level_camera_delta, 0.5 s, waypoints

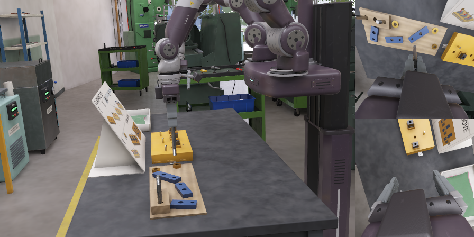R -22 303 1823, -6 87 -48, -100 -6 0, 94. L -36 311 1217, 1 100 -1, -8 1 100, 11. Base. Camera 506, -1 24 97, 100 6 0

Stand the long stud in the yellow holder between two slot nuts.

R500500501500500500501 L492506701501501500495 B500500500
